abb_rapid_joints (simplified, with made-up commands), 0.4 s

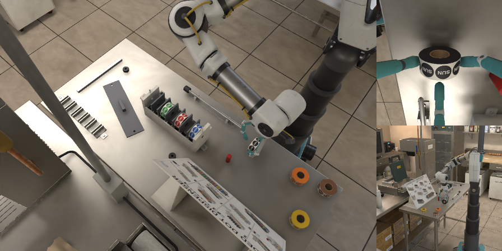R joints 61 42 -95 112 -121 86 -64, 335 -150 36, -3 -17 -99, 75 -65 9, 50, tips 0 -37 199, 31 20 199, -17 10 197. Torso joints 537. Base. Camera 855 -137 998, -43 -22 -88, -48 87 1
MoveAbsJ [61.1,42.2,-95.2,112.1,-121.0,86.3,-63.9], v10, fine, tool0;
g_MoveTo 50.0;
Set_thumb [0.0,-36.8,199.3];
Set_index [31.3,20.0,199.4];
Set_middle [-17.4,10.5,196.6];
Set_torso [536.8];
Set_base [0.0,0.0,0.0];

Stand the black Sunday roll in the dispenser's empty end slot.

MoveAbsJ [64.5,44.9,-93.2,116.8,-117.1,89.8,-63.8], v100, fine, tool0;
g_MoveTo 35.7;
Set_thumb [0.0,-25.1,197.3];
Set_index [21.3,6.0,196.5];
Set_middle [-17.7,10.6,196.4];
Set_base [-0.1,0.0,0.0];
